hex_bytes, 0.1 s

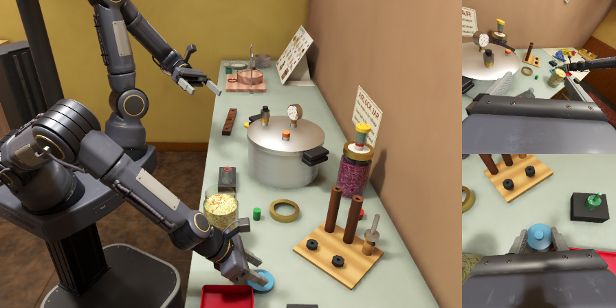R 68 678 572, 70 71 11, 16 0 -99, 49. L -87 424 1106, 61 25 -75, -69 -29 -66, 110. Base. Camera 723, 0 52 86, 100 0 0

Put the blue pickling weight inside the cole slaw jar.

7EA8078418008008008F0800800800800800800000800800800
